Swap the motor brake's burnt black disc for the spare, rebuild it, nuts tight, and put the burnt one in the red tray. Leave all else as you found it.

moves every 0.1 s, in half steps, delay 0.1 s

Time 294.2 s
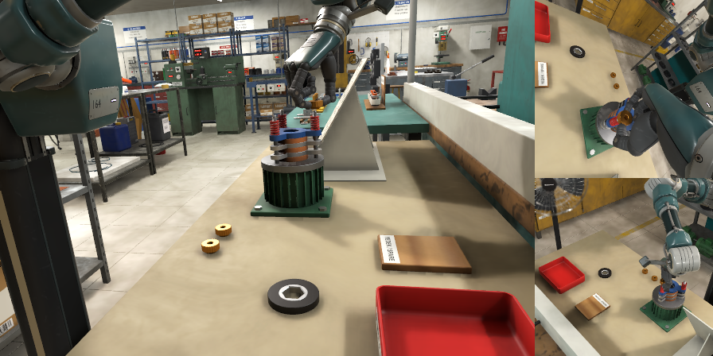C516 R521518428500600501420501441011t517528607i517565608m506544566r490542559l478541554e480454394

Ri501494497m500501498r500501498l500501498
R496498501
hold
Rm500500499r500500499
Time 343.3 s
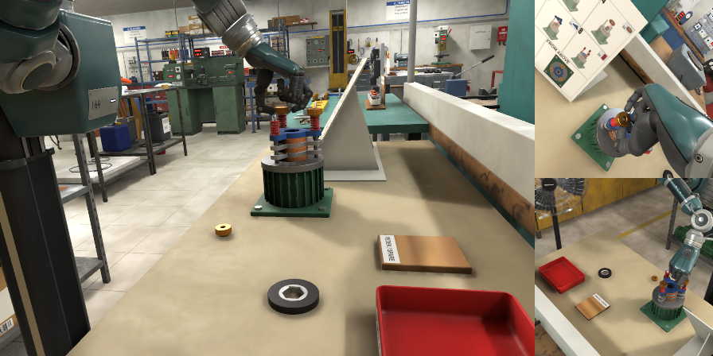C516 R507521439500600500599501514020t515521608i517569608m506544567r490542559l479541553e458438365

R499500504502418501500t501502500i500501500m500500504r500500502l500499504
R499500504502424501500m500500503r500500502e495558449
R499500504502426501500e509588450
R499500504502424501500r500500502e520616454
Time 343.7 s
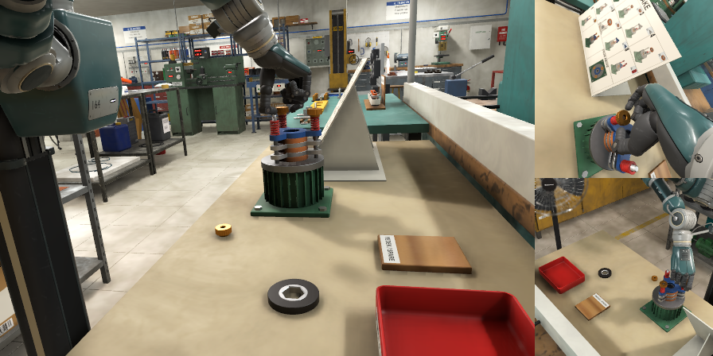C516 R507521440500600499570500572021t516521607i517571608m506544574r490541563l478540559e456452351

R499502504502422501500r500500502l501499501e527624467
R499502504502418501500e531606490
R496502505500410500500r500500501
R495500507500400500500r500499501
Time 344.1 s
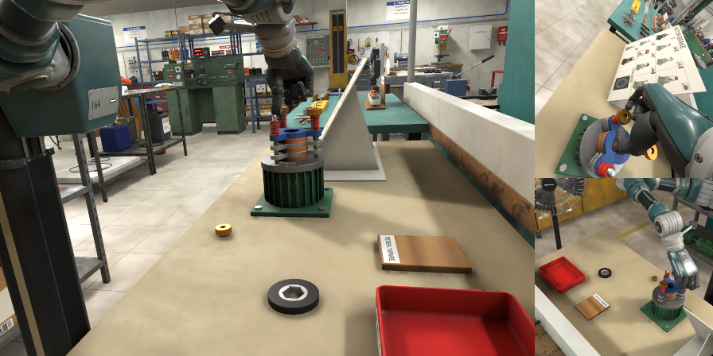C516 R508521440500600500520500598021t516522607i517571608m506544574r490541565l479539560e463472348

R495500507500390500500
R496500505502384501500e563530573
R496500505500382500500
R496498505500380500500e561504598
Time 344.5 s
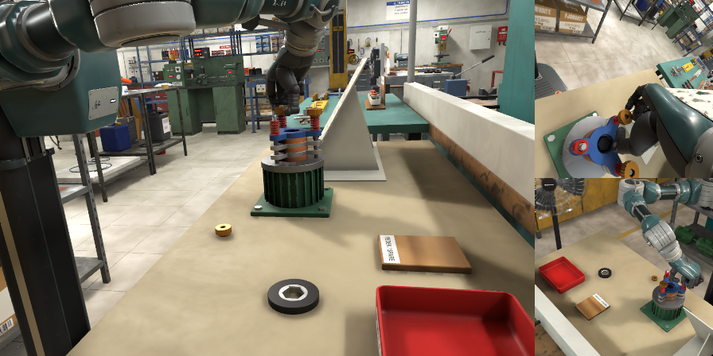C516 R507521440500600501445499584021t516522607i517571608m506544574r490540566l479539560e474479362

R494500504498380499500
R495498502498380499500e544484598
R495498502498382499500e527444590
R496498501496382499500t500501500i500499500e514408588
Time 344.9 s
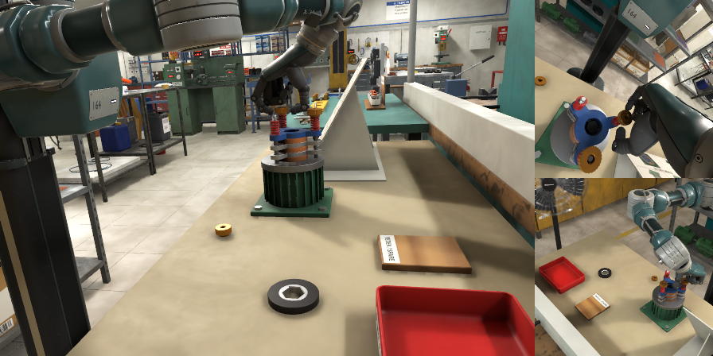C516 R507521441500600502401499514021t516522607i517571608m506544574r490540566l479539560e483475381

R496498499497382497500t501505500i501495500e505418576
R497498497499382497500e500440559
R499498497498410499500i500495500e497462537
R498498499496456499500t500502500i500497500
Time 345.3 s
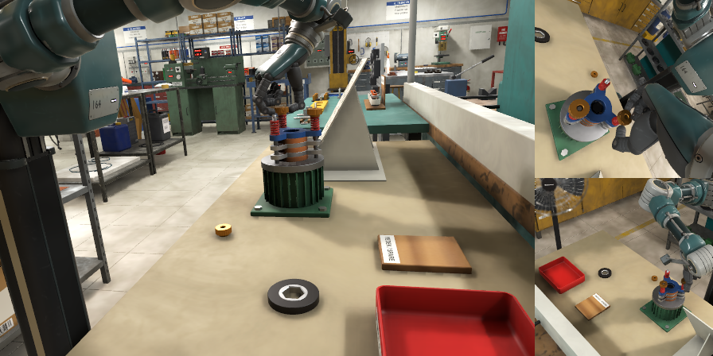C516 R506521441500600501423501437014t517526607i518567608m506544574r490540566l479539560e483462392

R500498500498488499500t500498499i500499499
R500500500t500510495i502488494m500500498r500501498l500501498
Rt502522489i505479487m500500497r500500497l501500497
Rt503523489i505478486m500500497r500500497l501500497
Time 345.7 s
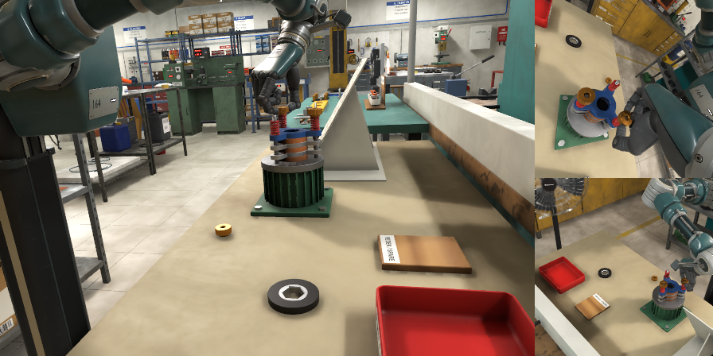C516 R506521440500600500430500429011t517528605i518564607m506544573r490540565l479539559e482461393

R499498504498528499500t502518493i504483491m500500497r500500497l501501497
R499498504498574499500t501515494i503484493m500500497r500500497l501500497e499508485
R499498504501606498500t500510496i502488496m500500497r500500497l500500498
R501500504501616498500t500506498i501492498m500500497r500500497l500500498e490506452
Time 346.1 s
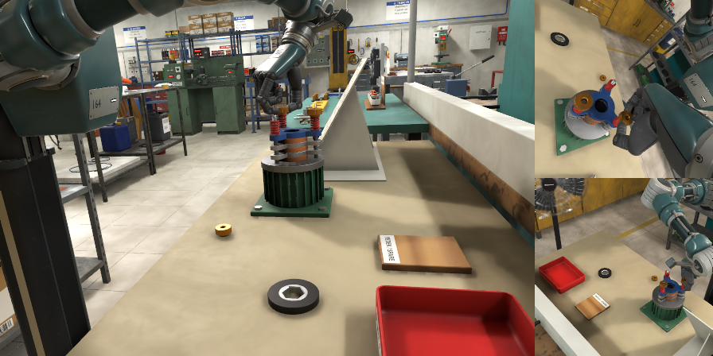C516 R506521440500600500410500456010t518529606i518564607m506544569r490540561l479539555e482462389

R501502503500616500500t500503499i501494498m500500497r500501497l500500498
R501502503500616500500t500502499i501495498m500500497l500501498e475498427
R501502503500616500500t500501499m500500497r500501498l500501498e469510413
R504502501500616500500t499501499m500501498r499501499
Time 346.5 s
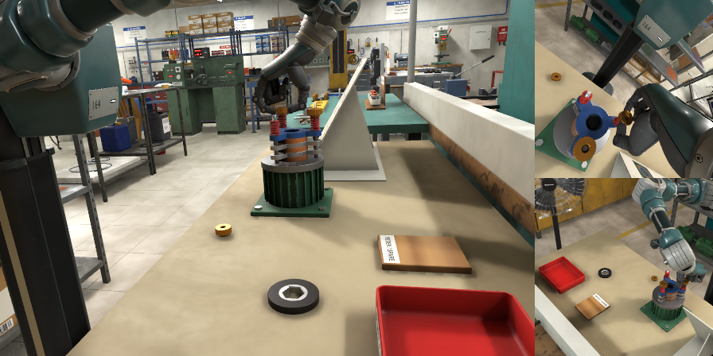C516 R507521440500600500407500536011t518529606i518565608m506544565r490541558l479540552e477463374

R504502501500616500500r499501499l500501499e452520402
R504502499499616497500t499502499m500501499r499502499
R503502499499616497500t499504498i501491497e434478422
R503502497499616497500t499505498l500501500
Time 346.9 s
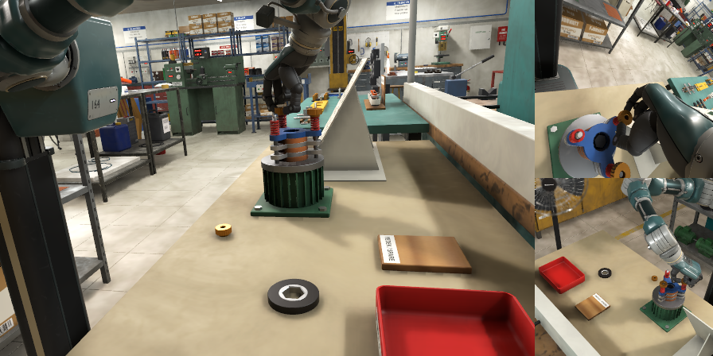C516 R507521440499600499463500593011t518528606i518565607m506545563r490542556l478541551e467462357

R503500497501608498500t499506497i501490496e436432465
R503500497501596496500i501491497
R505500498499586497500t499505498e455394526
R503500497499570497500
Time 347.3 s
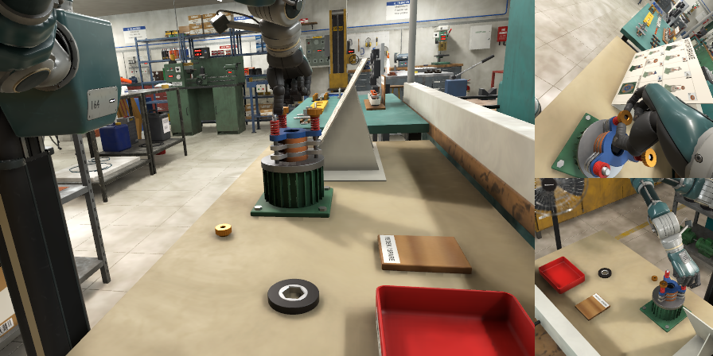C516 R507521440499600500528500596011t518528606i518565607m506545563r489543556l478542551e458451353

R503498499499556497500
R503498497499546497500t498505498i501493498
R503498497496544499500t498504498i501494498e476426572
R501500496496544499500t498503498i501495498e484454552
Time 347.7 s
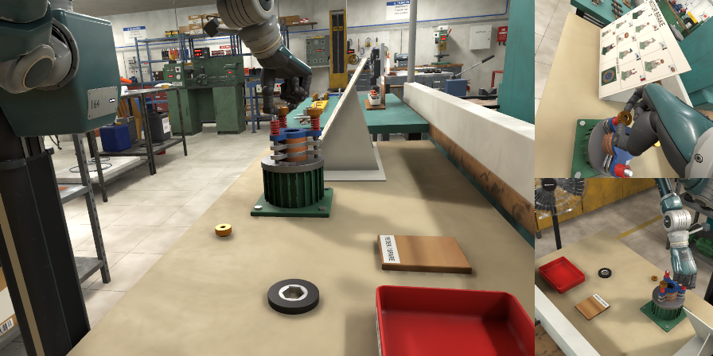C516 R507521440499600501569499572012t519528607i518564608m506545563r489543556l478542551e450427369

R501500496498546499500t498502498i501496498e491476531
R501500496498552499500m500500501r500500501l501499501e502494513
R501500496498558499500t498501499i500497499m500499502r500499502e515512499
R501498496497560497500t498503498i500495498l501499501e525522494
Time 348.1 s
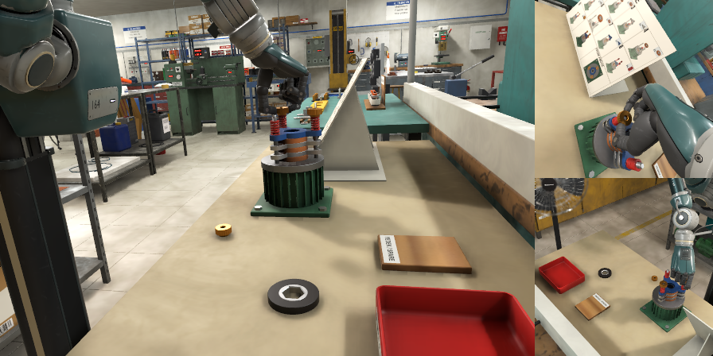C516 R507521440499600501590500544012t518527607i518564608m506545563r490543557l478541552e450425372

R501500498496574499500t499505498i501494498r501500500e540532501
R500500500498596499500i501493497m500501499r500501499l500501499e559544519
R499500502498612499500r500501498e562532552
R499498502496616499500t500504498i501495498
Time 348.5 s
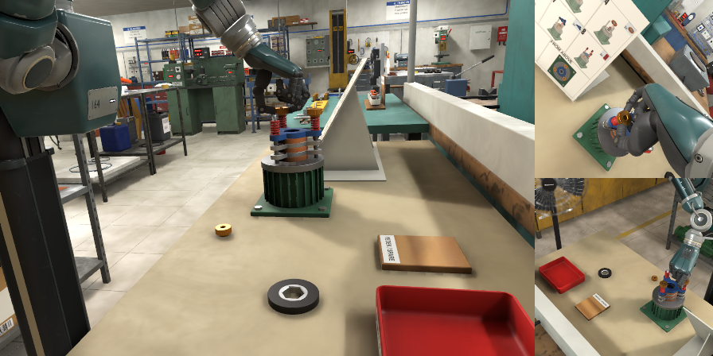C516 R507521439499600502599501487012t517527607i518563607m506545564r490543557l478542552e460432376

R499498502496586501500t500502499i500498500r500499500
R499498502496538501500t501500500i500501500m500499501r500500501l500499501
R501500498498506499500t501499500r500500501
R501500498t501498500i500501500
